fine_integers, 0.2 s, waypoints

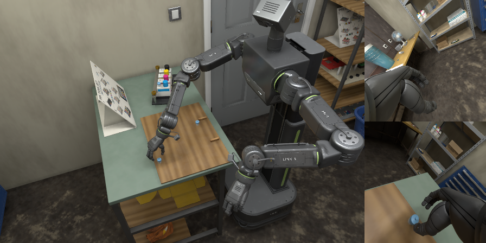R 650 32 65, 0 0 -100, 97 26 0, 41, tips 13 12 105, 20 66 106, 6 66 106, -8 34 56, -18 33 50. L 472 488 230, 0 0 -100, -82 -57 0, 39, tips 13 -13 105, 20 -65 106, 6 -65 105, -9 -34 56, -18 -33 50. Base. Camera 733 930 1127, -18 -70 -69, -95 31 -7
64980,3185,6512,-19125,-24892,-29,4117,1269,1225,10462,1989,6609,10555,563,6594,10565,-828,3373,5551,-1809,3291,5028,47161,48807,23019,-27793,14609,6,3920,1313,-1331,10456,1977,-6505,10581,570,-6517,10525,-866,-3351,5582,-1763,-3309,4992,0,0,0

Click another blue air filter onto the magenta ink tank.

64543,3053,4519,-19127,-24888,-25,3180,1267,1732,10462,1989,6054,10555,564,6008,10565,-829,3379,5497,-1789,3294,5037,47166,48808,23013,-27789,14607,14,3948,1315,-1338,10457,1979,-6491,10580,578,-6589,10537,-872,-3343,5573,-1801,-3319,4917,-10,-2,1
